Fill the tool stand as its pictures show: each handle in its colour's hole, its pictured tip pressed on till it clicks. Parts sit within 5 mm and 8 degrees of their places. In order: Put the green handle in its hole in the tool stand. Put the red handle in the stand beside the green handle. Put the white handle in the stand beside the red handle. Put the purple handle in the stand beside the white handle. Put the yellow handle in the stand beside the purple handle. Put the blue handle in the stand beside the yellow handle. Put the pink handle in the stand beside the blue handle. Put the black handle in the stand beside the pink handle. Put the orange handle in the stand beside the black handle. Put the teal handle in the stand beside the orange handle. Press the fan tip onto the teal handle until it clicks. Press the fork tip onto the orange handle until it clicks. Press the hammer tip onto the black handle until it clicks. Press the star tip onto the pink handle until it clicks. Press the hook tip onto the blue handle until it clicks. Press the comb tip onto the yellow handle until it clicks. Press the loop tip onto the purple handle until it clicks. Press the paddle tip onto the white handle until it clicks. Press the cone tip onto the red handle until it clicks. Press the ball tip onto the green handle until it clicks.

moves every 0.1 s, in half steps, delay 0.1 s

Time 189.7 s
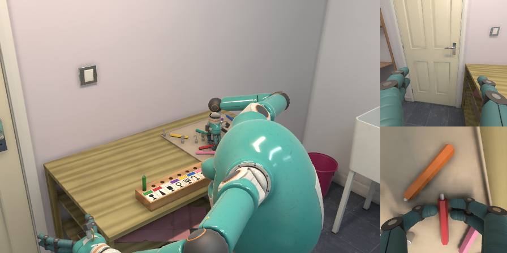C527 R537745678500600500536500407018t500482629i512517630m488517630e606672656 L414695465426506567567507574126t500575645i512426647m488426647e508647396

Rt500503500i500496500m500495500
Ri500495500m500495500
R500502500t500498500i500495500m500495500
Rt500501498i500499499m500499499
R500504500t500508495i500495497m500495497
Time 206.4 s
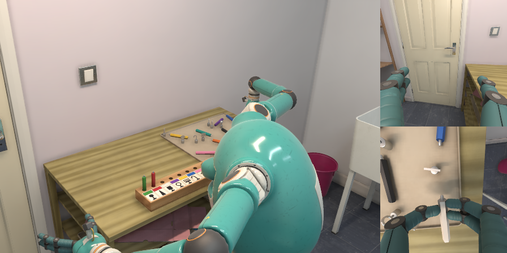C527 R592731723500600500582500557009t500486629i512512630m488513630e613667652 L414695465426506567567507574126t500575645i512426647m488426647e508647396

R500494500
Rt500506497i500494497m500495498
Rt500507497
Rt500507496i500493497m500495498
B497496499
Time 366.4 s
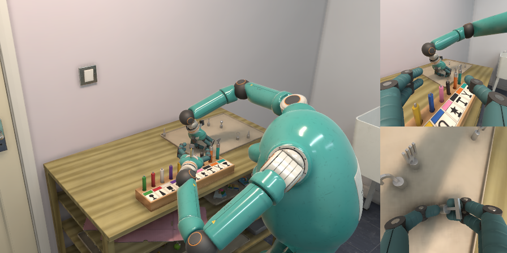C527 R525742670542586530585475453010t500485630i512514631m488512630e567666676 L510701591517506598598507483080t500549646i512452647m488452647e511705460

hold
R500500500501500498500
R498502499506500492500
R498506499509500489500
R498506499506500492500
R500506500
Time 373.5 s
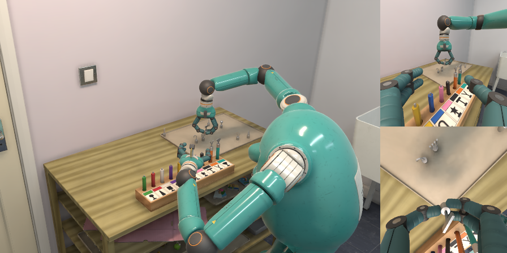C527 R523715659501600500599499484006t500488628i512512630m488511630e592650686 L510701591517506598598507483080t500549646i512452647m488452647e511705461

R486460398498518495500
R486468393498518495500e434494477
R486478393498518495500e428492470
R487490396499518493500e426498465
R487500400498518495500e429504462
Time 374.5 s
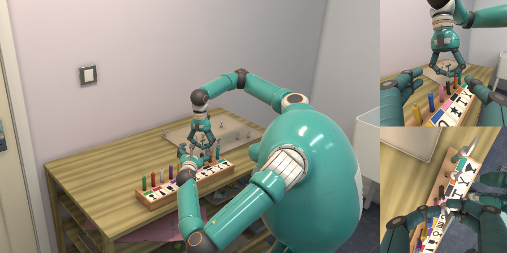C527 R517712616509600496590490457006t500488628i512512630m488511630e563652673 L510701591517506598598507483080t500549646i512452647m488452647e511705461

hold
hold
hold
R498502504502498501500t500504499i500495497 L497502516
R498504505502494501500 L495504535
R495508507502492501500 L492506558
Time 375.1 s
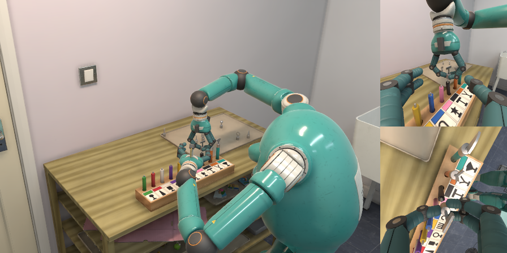C527 R517713616508600497590491458006t500488629i512512630m488511630e563653673 L509701594517506598598507483080t500549646i512452647m488452647e509706464

R498512505 L489506576
R499514502501498498500 L489506585
R500512500 L489506580
R500508500 L490506563
R500506500 L494504543
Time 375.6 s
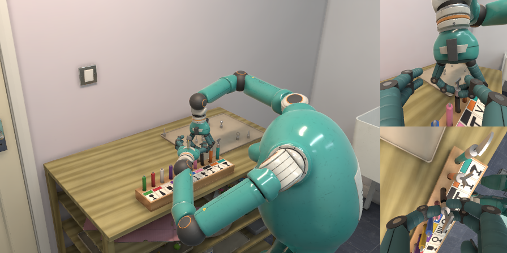C527 R516716617509600498592491461006t500488629i512512630m488511630e563654673 L506702614517505598598507482080t500549646i512452647m488452647e503706484

L497502521
R500504500 L498502505
hold
hold
R502504501 L500500500
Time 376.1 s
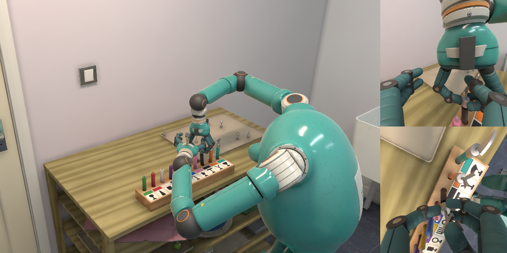C527 R516717617509600498592491461006t500488629i512512630m488511630e563655673 L506703618517506598598507483080t500549646i512452647m488452647e503706487

R503504503 L501500503
R507504505 L505500504e492492503
R510502507 L508500506e489488504
R509502508 L508498508
R506502507 L506498507
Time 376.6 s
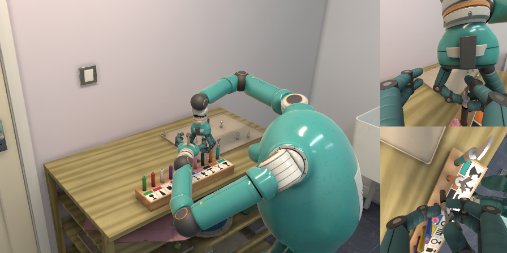C527 R518717618509600498592491461006t500488629i512512630m488511630e564655674 L507703619517506598598507483080t500549646i512452647m488452647e501705487

R503502503
hold
hold
R502502501499500502500 L499500517
L499502532
R501502503497500501500 L498504539
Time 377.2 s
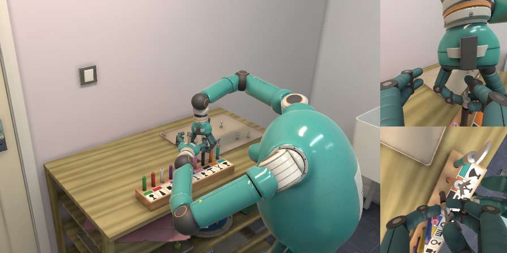C527 R519717619508600497592491461006t500488629i512512630m488511630e565655675 L508703622517506598598507483080t500549646i512452647m488452647e501704491

R499502502497500501500 L497506531
R500504500 L496508518
L498512505
R500506500 L498518499
R501510503 L499522497
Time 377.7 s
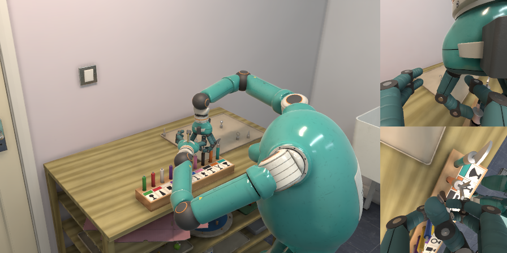C527 R518717619508600496592492461006t500488629i512512630m488511630e566655676 L507705627517505598598507483080t500549646i512452647m488452647e502707496

R500510504 L499532497
R500512504500500500500 L496540498t500500499
L499540497
R499504502
R499504502 L499520497
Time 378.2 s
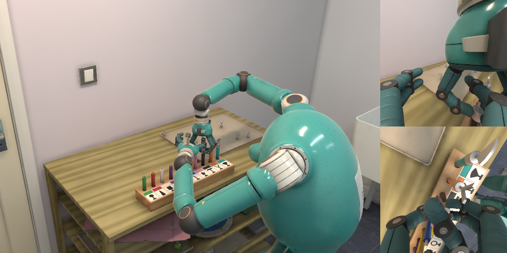C527 R519719619507600496592492461006t500488629i512511630m488511630e566656676 L507708627517505598598503483080t500549645i512452647m488452647e504710496

L501508498
R497502501 L503494499
R498500499 L504484500
L504484502
hold
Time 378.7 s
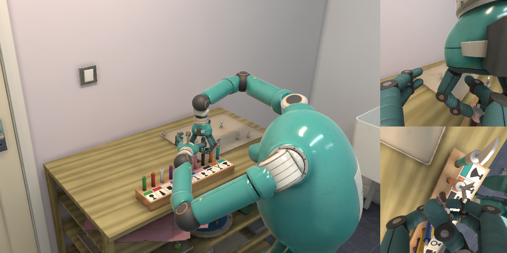C527 R518719619508600496592492461006t500488629i512512630m488511630e566656676 L507706627517506598598505483080t500549645i512452647m488452647e501706496

hold
hold
hold
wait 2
R501502498
hold
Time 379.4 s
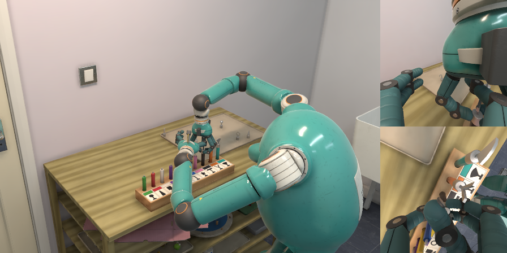C527 R518719619507600496592492461006t500488629i512512630m488511630e566656676 L507705627517506598598507483080t500549645i512452647m488452647e502707496

hold
hold
R500504500t500502499i500498499m500498499 L501498483
Rt500500501i500499500m500499500 L503496464
R500506500t500498500i500502500m500502500 L505492439
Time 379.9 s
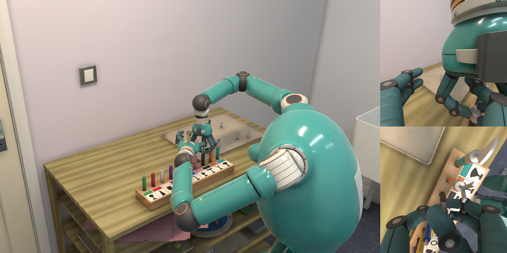C527 R519719619507600496592492461007t500488629i512512630m488511630e566656676 L507704624517506598598507483080t500549645i512452647m488452647e502706492

R503510499t500497500i500503500m500503500 L505488419
R505510498t500496500i500504500m500504500 L501486404
R505502498t500492500i500508500m500509500 L495488397
R503480499t500492500i500508500m500509500e502482501 L486490402
R499460502 L480492412
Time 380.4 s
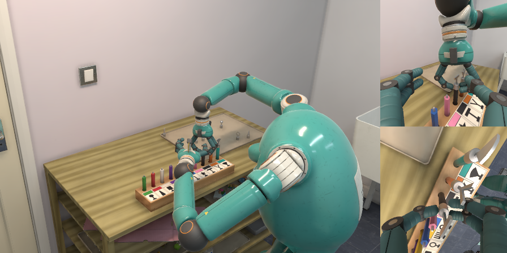C527 R519718619507600496592492461022t500480629i512519630m488519630e566655676 L506701598517506598598507483080t500549645i512452647m488452647e508706468

R498448504t500497500 L477496429
R499448506500502500500i500502501 L476500446
R498460519500510500500 L479500463e522504475
R498476534502518501500 L484500476e512500483
R504490550503526499500 L494500489e508500492
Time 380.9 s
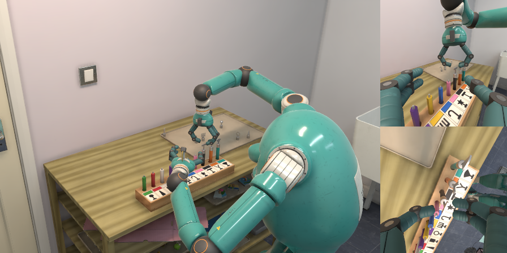C527 R519707622507600496590492457029t500477629i512523631m488523630e568650676 L501700585517506598598507482080t500549645i512452647m488452647e515708458

R509500565503534497500 L499504497e503502499
R509498585504544500500
R513502600504554500500 L499502502
R514500611504560500500
R514500618504564500500
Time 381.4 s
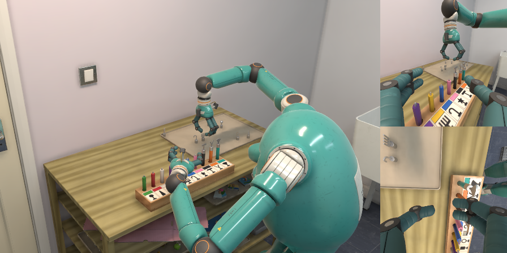C527 R522706647506600497561494421029t500477629i512523631m488523630e585647684 L501701584517506598598507483080t500549645i512452647m488452647e516708457

R515502620504566500500e563486515
R515504620506566501500
R515510620506564501500
R515520620504564500500
R515528620504564502500
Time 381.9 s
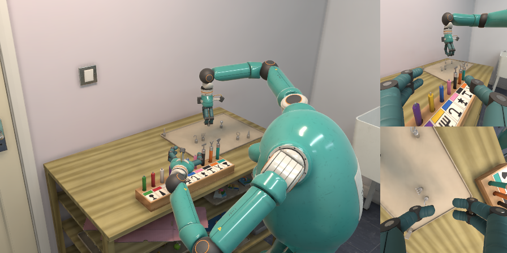C527 R527709680504600498503497400029t500477629i512523631m488523630e599646687 L501701584517506598598506483080t500549645i512452647m488452647e516708457

R515536620504566502500
R514540622504566500500
R514542622504564500500e493514501
R515544620504564502500
R513542615503562503500
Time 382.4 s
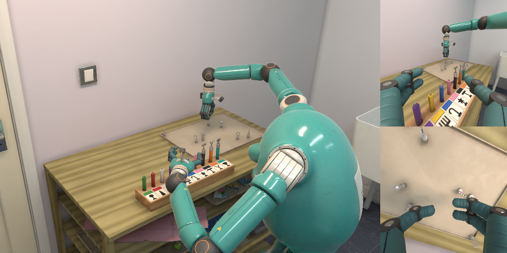C527 R531719713502600498444500417029t500477629i512523631m488523630e599650688 L501701584517506598598506483080t500549645i512452647m488452647e515708457

R513544604504556502500
R511544590504548502500
R508538571507538505500
R504532554510530507500
R503522538504520502500
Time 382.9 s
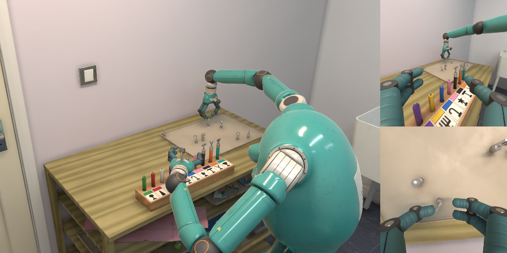C527 R534730736498600502415500448029t500477629i512523631m488523630e592659687 L501701584517506598598507483080t500549645i512452647m488452647e515708457

R500514524495512496500
R498506510
hold
R502498501500500500500
hold
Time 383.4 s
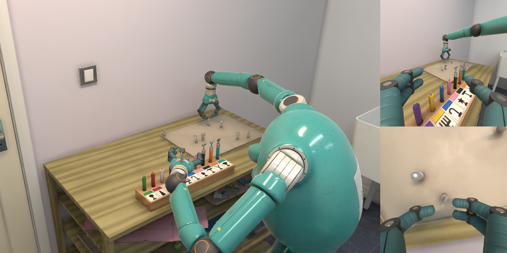C527 R535732739500600500412500453029t500477629i512523631m488523630e585662685 L501701584517506598598507483080t500549645i512452647m488452647e515708457

hold
hold
hold
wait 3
R500502500500502500500
R500504500500504500500
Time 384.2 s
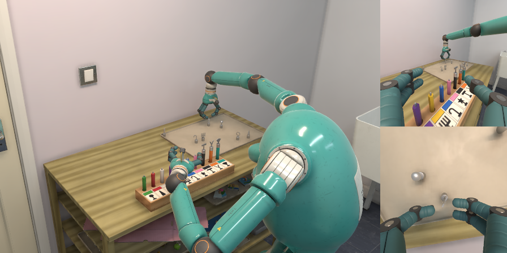C527 R534732739500600500412500453029t500477629i512523631m488523630e585663685 L501701584517506598598506483080t500549645i512452647m488452647e515708457

R499514497500506500500
R499526497500508500500
R498538499500506500500
R500544500500504500500
R500540500
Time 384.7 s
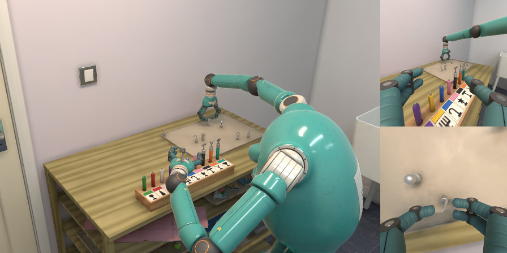C527 R534738739500600500409500458029t500477629i512523631m488523630e584667685 L501701584517506598598506483080t500549645i512452647m488452647e515708457

R500534500
R498526499
R500518500
R500510500
hold
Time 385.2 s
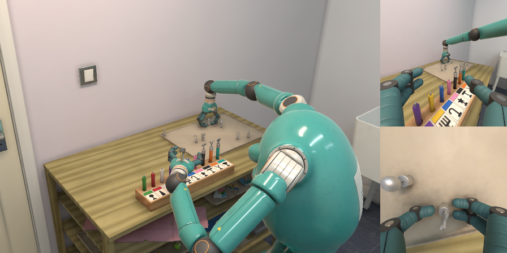C527 R534745739500600500409500458029t500477629i512522630m488522630e582670684 L501701584517506598598507483080t500549645i512452647m488452647e515708457

Rt500499501m500500501
hold
Rt500504501i500497501m500497501
R503500499t500512501i500489501m500489501
R503494499i500488500m500488500
Rt500499500i500500499m500499500
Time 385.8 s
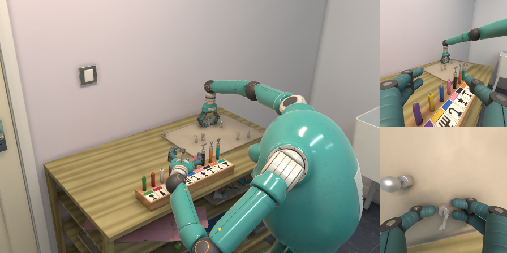C527 R534745739500600500409500458017t500483630i512517631m488517631e583670684 L501701584517506598598506483080t500549645i512452647m488452647e515709457

R500496500t500500498i500499498m500499498
Rt500503497i500498498m500498498
Ri500495499m500495498
Rt500501501i500499501m500498501
Rt500498501i500502501m500501501
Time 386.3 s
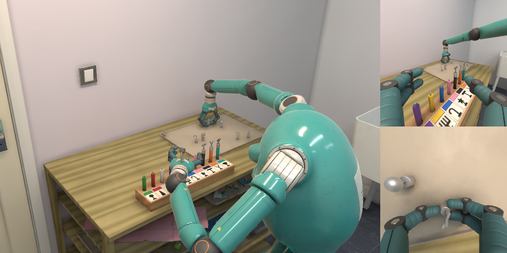C527 R535744739500600500409500458008t500487628i512512629m488512629e583670684 L501701584517506598598507483080t500549645i512452647m488452647e515708457

Rt500501500i500501500m500500501
Rt500503498i500498499m500498499
Rt500504499i500497499
Rt500501500i500499500m500499499
Rt500501500i500499500m500498499
